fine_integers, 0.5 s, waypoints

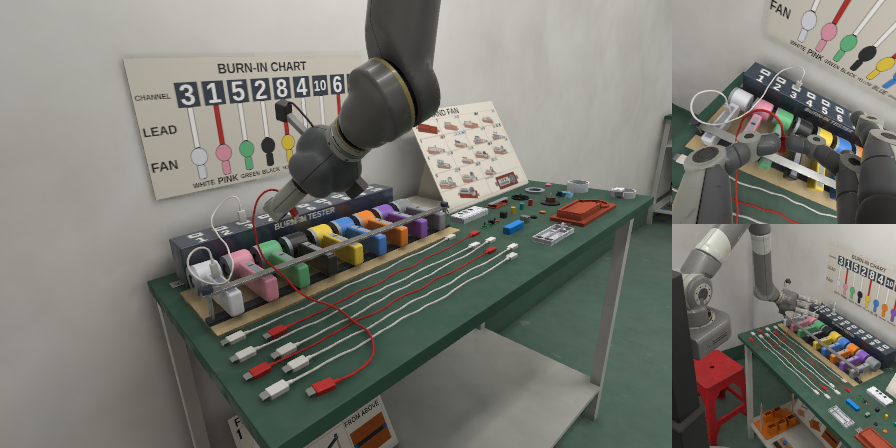R 686 -92 173, 77 -29 -57, -15 -95 29, 5, tips 0 -16 158, 30 95 176, 0 12 161, -30 94 176. Base. Camera 325 423 341, 45 -83 -33, -89 -45 -7
68638,-9201,17319,25265,-67,12392,459,0,-1621,15769,3034,9482,17617,0,1168,16113,-3034,9398,17597,0,0,0

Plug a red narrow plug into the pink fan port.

75002,-6981,13414,23567,-3750,15327,0,0,-735,15215,3034,9491,17619,0,-340,15191,-3034,9406,17590,-3,0,1
